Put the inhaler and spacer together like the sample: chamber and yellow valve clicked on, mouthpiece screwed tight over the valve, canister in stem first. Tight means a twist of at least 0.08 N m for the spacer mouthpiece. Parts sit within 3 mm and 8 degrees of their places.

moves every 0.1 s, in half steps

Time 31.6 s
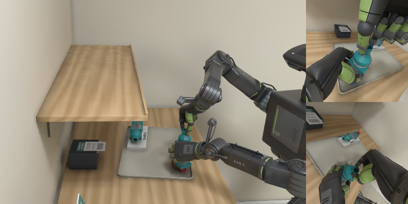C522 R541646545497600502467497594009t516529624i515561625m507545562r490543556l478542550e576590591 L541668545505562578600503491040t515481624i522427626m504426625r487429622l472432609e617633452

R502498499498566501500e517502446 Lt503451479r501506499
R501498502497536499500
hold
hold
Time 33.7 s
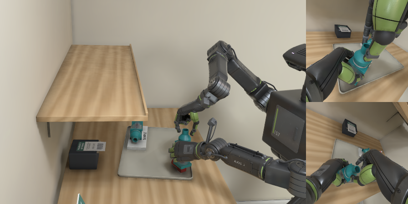C522 R541646544500600501405500532023t515521624i515574626m506543573r490540565l479539558e579582608 L541668545505563578600503491040t515482624i522428626m504426625r488429622l472432609e618633452

R504498502500404500500m500500501e491518593
R503498501499402498500
R503498501500402500500
R502498503500404500500
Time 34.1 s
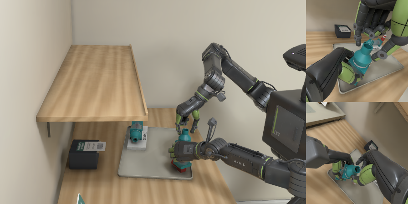C522 R542646544500600501408500461023t515521624i515573625m506543574r490540566l478539559e576589627 L541668545505563578600503491040t515482624i522428626m504426625r488429622l472432609e618633452

R502498503500404500500e487552565
R501498502500406500500
R501498502500416500500
R501498502500430500500
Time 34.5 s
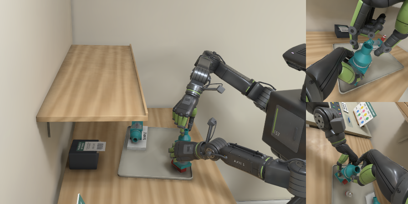C522 R542646544500600501450501413023t515521624i515573625m506543574r490540566l478539559e573600638 L541668545505563578600503491040t515482624i522428626m504426625r488429622l472432609e618633452

R502498499500458500500
R502498499500484500500
hold
hold
R501500502500502500500t500505500i500495500 Lt504451479m500520492
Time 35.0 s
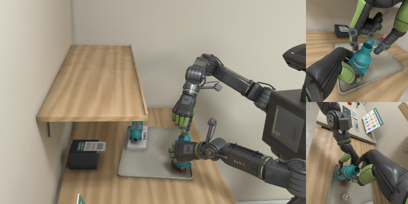C522 R542646544500600501462501408023t515521624i515573625m506543574r490540566l478539559e572604639 L541668545505563578600503491040t515482624i522428626m504426625r488429622l472432609e618633452

R501500502500506500500t500504500
R501498502498506501500t501510498i501490498m500500499r500500499l501500499
R502496499499506503500t500504500i500495500m500501500r500501500l501500500
R502498499501508502500t500503500i500496500r500501500
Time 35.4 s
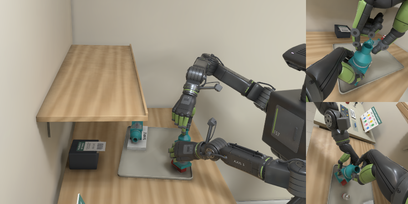C522 R541646544499600500458500409011t515528624i516566625m506543573r490540566l479539559e572604640 L541668545505563578600503491040t516482624i522428626m503426625r488430622l472432609e618633452

R502498499502510499500t500498500i500501500m500500501
R503500501500522500500t501512496i501488496m500500499r500500498l500500499
R503500501500536500500t502524492i503477491m500500497r500500497l500500497e512472493
R503498498500556500500t504531488i505470487m500500497
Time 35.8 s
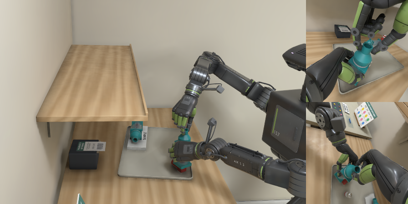C522 R541646544500600500444500417009t515530623i515564624m506544573r490541564l479539558e573600639 L541668545505563578600503491040t516482624i522428626m503426625r488430622l472432609e618633452

R502498499500574500500t504530488m500500497r500500497
R502498499500590500500m500500497r500500497l501501498
R499498498500600500500t503527490i504475490m500500497l501501498 Lt502451479
R499500498500606500500t502519494i503482494m500500497r500500497l501501498e516444408
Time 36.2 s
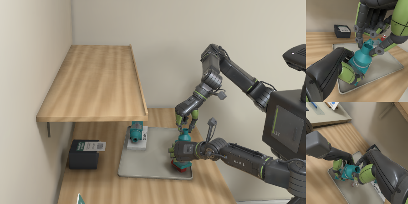C522 R541646544500600501406500466008t515531623i519563624m506544569r490541561l479540555e576589629 L541668545505563578600504491040t516482624i522428626m503426625r488430622l472432609e618633452

R500500500500608500500t502512497i499489497m500500497l500500498
R502498499500608500500t507515496i492487495m500500497r500501497l500500498
R500500500500606500500t509514496i498487495m500500497l500500498
R500500500500606500500t506513496i500489496m500500497r500501497l500501498e508498398
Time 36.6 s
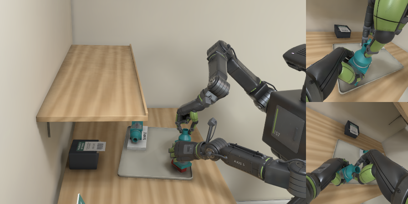C522 R541646544500600500410500544009t515530624i516563625m506544566r490541558l479540553e579582607 L541668545505563578600504491040t516482624i522428626m503426625r488430622l472432609e617633452

R501500502500606500500
R501500502500606500500t502513496m500501498r500501498
R502498503500604500500t501516495i502485495l500501499
R502498503501586502500t501519494i503481494r499501499
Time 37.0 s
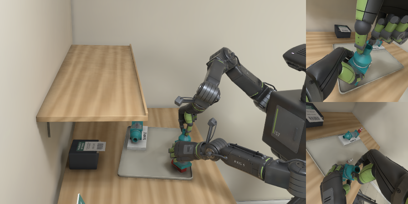C522 R541646544500600500468500595009t517530624i515564625m506545563r490542556l478541551e579587589 L541668545505563578600504491040t516482624i522428626m503426625r488430622l472432609e618633452

R501498502501564502500t501522492i504478492 Lt501450479
R501498502498536501500t501520493i503480493
Rt501512497i502488496r500501500
R502498503
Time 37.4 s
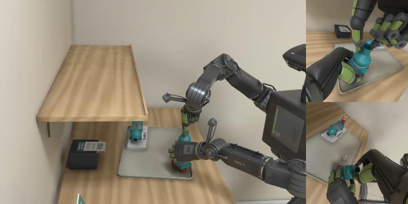C522 R541646544500600500498500600008t516531624i515563625m506545563r490543556l478542551e578591584 L541668545505563578600504491040t516482624i522428626m503426625r488430622l472432609e618633452

hold
Rt501512496
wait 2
R502498503
hold
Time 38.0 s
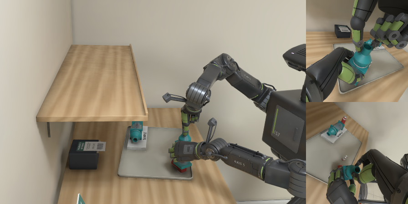C522 R541646544500600500497500600009t516530624i516563625m506545563r490543556l478542551e578590584 L541668545505563578600503491040t516482624i522428626m503426625r488430622l472432609e618633452

R502498503
hold
Rt500513496
R501498502500498500500t500507498i501494498
R502498503500496500500t501500500i500499500
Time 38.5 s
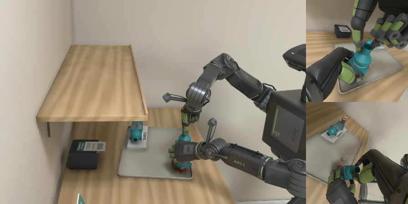C522 R541646545500600500497500600009t516530624i516563625m506545563r490543556l478542551e578590585 L541668545505563578600503491040t516482624i522428626m503426625r488430622l472432609e618633452

R504498502500496500500t500498500i500502500
R504498502500494500500t500496500i500504500
R503498501500480500500t499494500i500507500m500500502r500499502l500499501
R501498502500456500500t499493500i500507500m500499507r500496504l501497503e509478520
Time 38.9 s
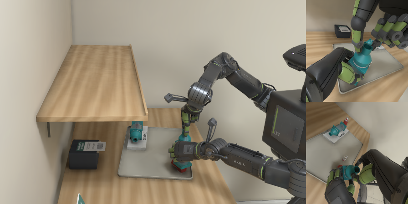C522 R541646545500600500492500600014t517526624i516566625m506545563r490543556l478542551e579589586 L541668545505563578600503491040t516482624i522428626m503426625r488430622l472432609e618633452

R501498502500432500500m500499508r500499505l500499504
R502498503500416500500t499498501m500499508r500499503l500499503
R503498501500406500500m500500505r500501505l501500506
R503498501500404500500m500500503
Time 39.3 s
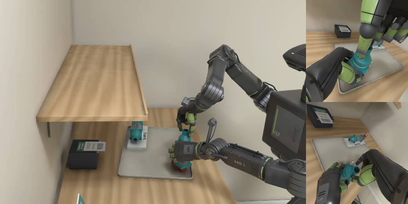C522 R541647545500600500436500577022t515521624i516572625m506543572r490541561l478540555e580583597 L541668545505563578600503491040t516482624i522428626m503426625r488430622l472432609e618633452

R503498501500402500500m500500502e499488582 Lt500450478
R503498501500402500500r500500502
R504498502500404500500
R504498502500404500500r500499501
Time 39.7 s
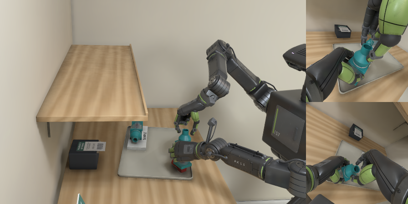C522 R541646544500600501401500514022t515521625i516572625m506543574r490541565l479540559e579583616 L541668545505563578600503491040t515482624i522428626m503426625r488430622l472432609e618633452

R501498502500404500500r500499501
R503498501500402500500e489546585
R503498501500404500500
R503498501500406500500
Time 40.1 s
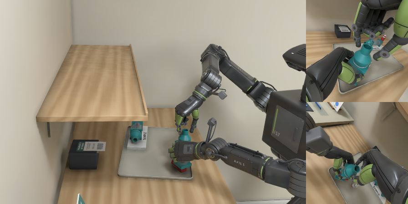C522 R542646545500600501416500445022t515521625i516572625m506543574r490540566l479540559e576593634 L541668545505563578600503491040t515482624i522428626m503426625r488430622l472432609e618633452

R501498502500412500500
R499498503500422500500
R501498502498442501500e488534511
R503498501498470501500
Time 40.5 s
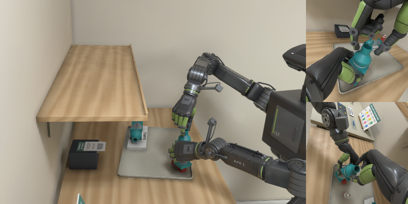C522 R542646545500600500458500409022t515521625i516573625m506543574r490540566l479540559e572603640 L541668545505563578600503491040t515482624i522428626m503426625r488430622l472432609e618633452

hold
hold
hold
R501500497503502501500t500506500i500491501
R501500495503506501500i500490501
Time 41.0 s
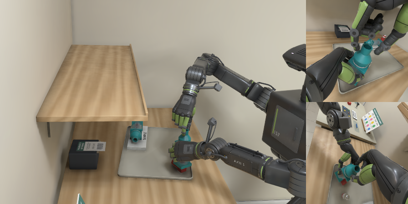C522 R542646545499600500461500408021t515522625i516571625m506543574r490540566l479540559e572603640 L541668545505563578600503491040t515482624i522428626m503426625r488430622l472432609e618633452

R501498495502506499500t500506499i500490500
R502498499500506500500t500506500
R503498501500508500500t500505500i500499500
R503498501500510500500t500506499i501492498
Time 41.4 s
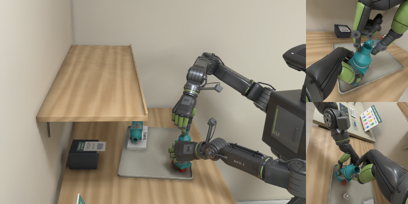C522 R542646544500600501456501410011t515528625i515564626m506543574r490540566l479540559e573602639 L541668545505563578600503491040t515482624i522428626m503426625r488430622l472432609e618633452

R502498499500522500500t502517494i503479493m500500497r500500498l500500498
R502500499500536500500t503528488i505468485r500500497
R502498499500556500500t504530487i506468485m500500497l500500497
R502498499500574500500t504533486i506467484m500500497r500500497
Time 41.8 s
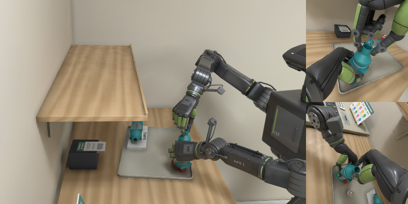C522 R542647544500600501439501420009t515529624i517562625m506544572r490540564l479540558e574598637 L541668545505563578600503491040t515482624i522428626m503426625r488430622l472432609e618633452

R502498499500590500500m500500497r500500497l501501498e517438446
R500498500500600500500t504525491i504474489m500500497l501501498
R500500500500606500500t504517495i502482494m500500497r500500497l501501498
R500500500500608500500t504514497i501486496m500500497l500500498e516458396
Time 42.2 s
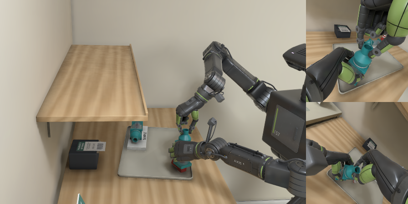C522 R541647544501600501401501486009t514529624i516562625m506544568r490540560l479541555e577586623 L541668546505563578600503491040t515482624i522428626m503426625r488430622l472432609e617633452

R500500500500608500500t504513497i501487496m500500497r500501497l500500498
R500498500500606500500m500500497l500500498
R500500500500606500500r500501498l500501498
R501500502500606500500t502511497i502489497m500501498e505510405
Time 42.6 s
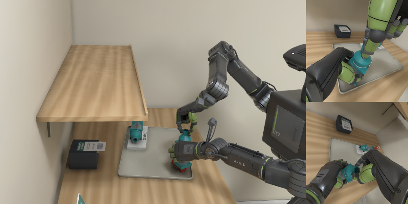C522 R541647544501600500420500561010t516528625i515562626m507544564r490541558l479541552e580582602 L541668545505563578600503491040t515482624i522428626m503426625r488429622l472432609e617633452

R501500502500606500500r499501499l500501499
R501500502500602500500t501513496i502486495
R501500502500586500500t502516495i503483494r499501499 Lt502450479m502520493
R502500503500564500500t502519494i503481493r500501499
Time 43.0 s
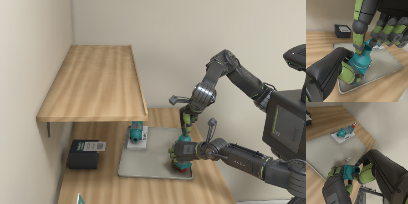C522 R541647544500600500482500598010t515528624i515562626m507545563r490542557l478542551e579588586 L541668545505563578600503491040t515482624i522428625m504426625r488429622l472432609e618633452

R502498503498536501500t503526491i504475490
Ri504474489
Rt503518495i501481493m500501499r500501499l500500499
Rt506514496i496486494
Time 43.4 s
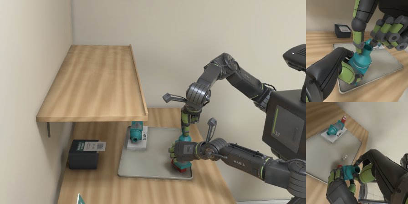C522 R541647544500600500498500600009t512529624i518561626m507545563r490543556l478542551e579590584 L541668545505563578600503491040t515482624i522428626m505426625r488429622l472432609e618633452

Rt507515496i500486495
Rt503509498i500491498
R503498501500498500500t498502500i501498500l500500501
R503498501500496500500t497498500i502501500m500499501 Lt503450478
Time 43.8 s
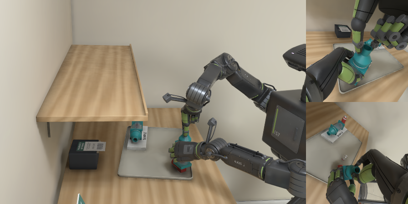C522 R541647544500600500497500600011t516528624i516563626m507546562r490543555l478542550e579590584 L541668545505563578600503491040t515482624i522428626m505426625r488429622l472432609e618633452

R503498501500494500500t497496499i501502499
R501498502500484500500t498493499i500508499m500499502r500499502l501500501
R501498502500462500500t500491500i499511499m500499506r500498504l501498503
R503498501500436500500t501496501i498509500r500498507l501498506e509472532
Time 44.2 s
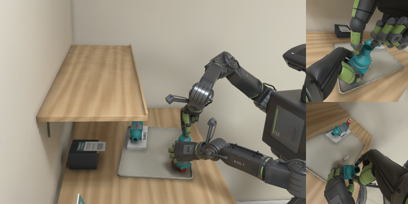C522 R541647544500600500482500598020t513522624i517570625m507544565r490542557l478541552e579588586 L541668545505562578600503491040t515482624i522428626m505426625r488429622l472432609e618633452

R503498501500412500500i499503500m500500506r500500505l500499503
R503498501502398499500t501501500i499500500m500500506r500499503l500500502
R501498502502394499500r500500502l500500502
R502498503500394500500i499499500r500500502e498486592
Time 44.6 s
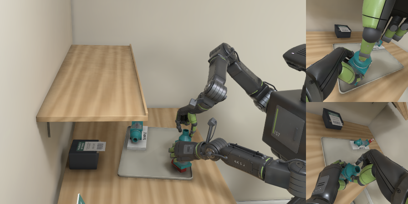C522 R541647544501600501429500570023t514520625i516573625m507544572r490541562l478540556e580582600 L541668545505563578600503491040t515482624i522428626m505426625r488429622l472432609e618633452

R504496502500394500500t501500500m500500502r500500502
R505498501500394500500r500500502l501500502
R503498501500394500500
R501498502500400500500r500500502e487540593
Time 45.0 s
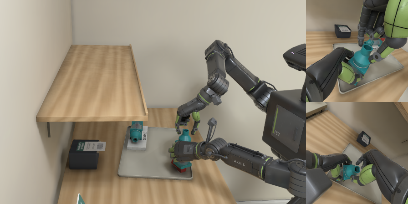C522 R542647544500600502400500498023t515520624i515573625m507544574r490541565l478540558e578585622 L541668545505563578600503491040t515482624i522428626m505426625r488429622l472432609e618633452

R501498502500414500500r500499501l500499501
R503498501500438500500
R503498501500470500500
hold
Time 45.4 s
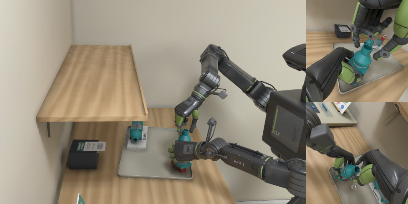C522 R542647544499600502416500445023t515520624i515573625m507544574r490540566l478539560e576592633 L541668545505563578600503491040t515482624i522428626m505426625r488429622l472432609e618633452

hold
R502500499500500500500
Lt504450478
R501498502
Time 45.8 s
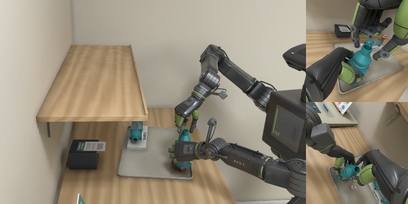C522 R542647544499600502417500445023t515520624i515573625m507544574r490540566l478539560e576592633 L541668545505563578600503491040t515482624i522428626m505426625r488429622l472432609e618633452

Rt500510500i500490500
R503498501498504501500t500506499i501494499m500500499
R502498499498506501500t500502500i500498500m499500500
R502498499500506500500t500504500i500495500
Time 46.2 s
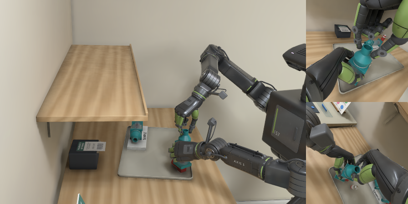C522 R542647544499600501415500447014t515526624i515567625m507544574r490540566l478539560e576592633 L541668545505563578600503491040t516482624i522428626m505426625r488430622l472432609e618633452

R502498499500508500500t500503500i500497500
R503498501500508500500t500504500i500495500
R503498501500512500500
R503498501500524500500t501511497i502488497m500500498r500500498l501501498
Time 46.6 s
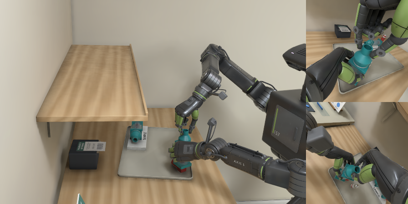C522 R542647544499600501412500453011t515528624i515565626m506544574r490540566l478539560e576591632 L541668545505563578600503491040t516482624i522428626m505426625r488430622l472432609e618633452

R502498499500542500500t501516496i502484495m500500497r500500497
R502500499500562500500i502484495l501501497e512466445
R500500500499576503500t502516495i502483494m500500497r500500497
R502498499499580503500t503516495m500500497r500500497l500500498
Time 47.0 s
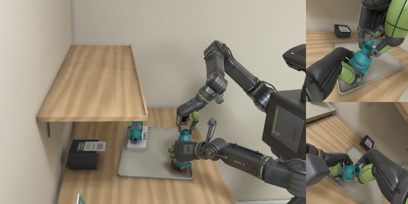C522 R542647544499600501400499493008t514530624i515563625m506544571r490540563l479540557e578585621 L541668545505563578600503491040t516482624i522428626m505426625r488430622l472432609e617633452

R500498500500580500500t503517494i503483494m500500497l500500498
R500500500500580500500t503518495i503482494m500500497r500500497l500500498
R501498502498580501500t502518494i503481493m500500497l500501498e508492422
R501498502498580501500t502519494m500500497r500501497l500501498
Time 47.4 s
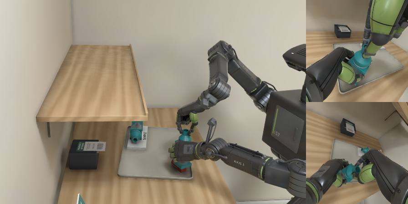C522 R541647544499600501414499550008t515530624i515563625m506544567r490540560l479540554e580582605 L541668545505563578600503491040t516482624i522428626m505426625r488430622l472432609e617633452

R501498502498576501500t502521493i503479492m500500497l500501498
R503498501498566501500i504478492m500500497r500501498l500501498
R503498501500554500500t504522492i504477491l500501498
R501498502500542500500t506525491i505474490m500501498r499501499
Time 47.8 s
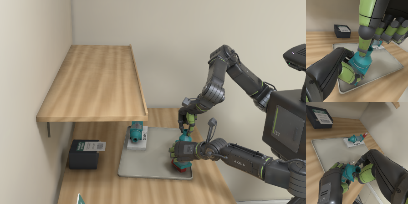C522 R541647544498600501448499586008t512531624i516563625m506544564r490541557l478542552e580584593 L541668545505563578600503491040t516482624i522428626m505426625r488430622l472432609e618633452

R501498502500528500500t507528489i505472487r499501499
R502498503499514498500t508531487i506469486
Rr500501499
Rt509531487i506471486
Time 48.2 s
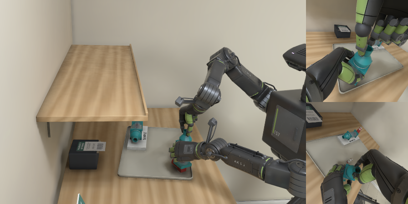C522 R541647544499600501460499592008t512531624i516562625m506545563r490542556l478542551e580586590 L541668545505563578600504491040t516482624i522428626m505426625r488430622l472432609e618633452

Rt509529488i505472487r500501499
R503498501498504501500t509527490i504474489
R501498502498518501500t508525490i504476490
R501498502497524499500t508524491i503477491
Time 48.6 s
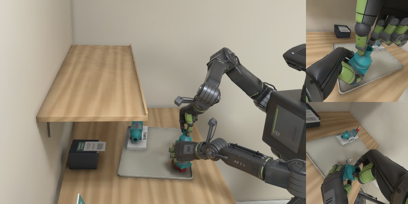C522 R541647544498600500466499594008t513531624i517562625m506545563r490543556l478542551e580586589 L541668545505563578600504491040t515482624i522428626m505426625r488430622l472432609e618633452

R501498502499518498500t508523492i502478492
R501498502500510500500t509522492i504479492
R502498503500506500500i504480492e503500494
R502498503498506501500t508520493i503482493e504498495
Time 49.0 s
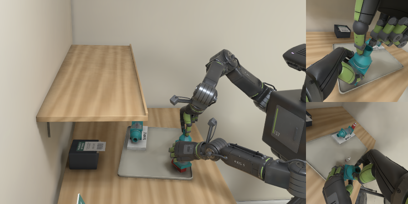C522 R541647544499600500475500597008t514530624i516562625m506545563r490543556l478542551e580587588 L541668545505563578600504491040t515482624i522428626m505426625r488430622l472432609e618633452

R501498502498506501500t508521493i502480492
R501498502499508498500t508525490i503476490
R501498502499512498500t509530488i505472488
R501498502500500500500 L501498502500500500500t505450478
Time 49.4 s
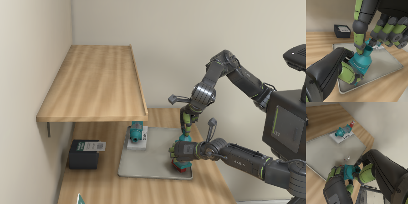C522 R541647544499600500481500598008t513531624i518562625m506545563r490543556l478542551e580587587 L541668545505563578600503491040t515482624i522428626m505426625r488429622l472432609e618633452

Ri503472487
Rt511530488i505473488
hold
hold
R501498502500498500500t509526490i504477491
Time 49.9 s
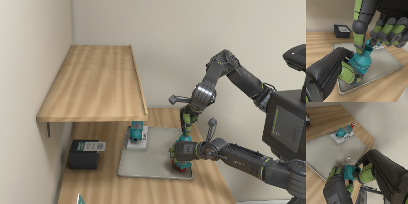C522 R541647544499600500478500598008t513530624i515562625m506545563r490543556l478542551e580587587 L541668545505563578599503490040t515482624i522428626m505426625r488429622l472432609e618634452

R501498502500496500500t504511497i502490497
Rt500499500i500501500
Rt500497500i500503500
R504498502500500500500t500496500i499504500
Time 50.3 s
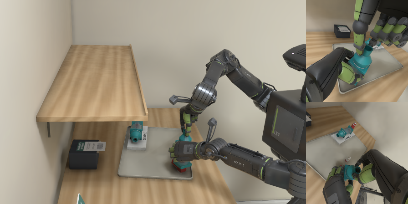C522 R541647544499600500476500597011t513528624i516564625m506545563r490543556l478542551e580587588 L541668545505563578599503490040t516482624i522428626m505426625r488429622l472432609e618634452

R504494502t501489500i499511500m500499504r500500503l501498502
R502472503498500501500t502491500i500512500r500499504l500499503
R500448512499500505500t502494500i500508500m500499508r500498507l501498506
R498430536496500514500i500502500m500499507r500499504l500500504
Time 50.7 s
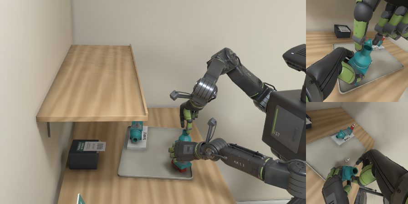C522 R541641545498600499476500597026t514519624i515576625m506544567r490541560l478540554e581585589 L541668545505563578600503491040t516482624i522428626m505426625r488430622l472432609e618633452

R496432560493498525500i500499500m500500506r500500504l500499502
R494472585492498537500m500500504r500500502l500500502
R495522595489498545500i500499500r500500502e522466610
R498564589489496548500r500500502
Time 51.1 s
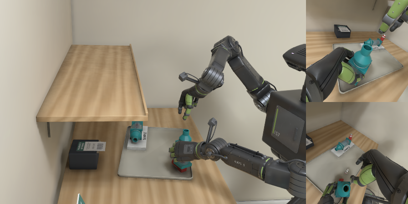C522 R538636561472596493474500597025t515519624i515575625m506543574r490541564l478540558e586576609 L541668545505563578600503491040t516482624i522428626m505426625r488430622l472432609e618633452

R506590575488496546500r500500502l500500501e496508576
R513604555490498543500e470534548
R518608536490498538500r500499501l501500501e448558521
R518598515492498530500e447560492
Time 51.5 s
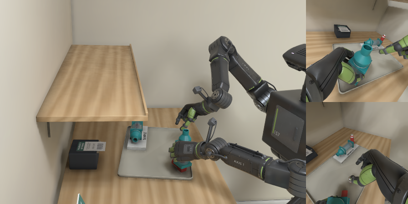C522 R538653572446583485472499596025t515519624i515575625m506543574r490541566l478540559e581582620 L541668546505563578600503491040t516482624i522428626m505426625r488430622l472432609e618634452

R516584500492500523500
R510564494495500515500l500499501
R504546491498500508500
R501526495
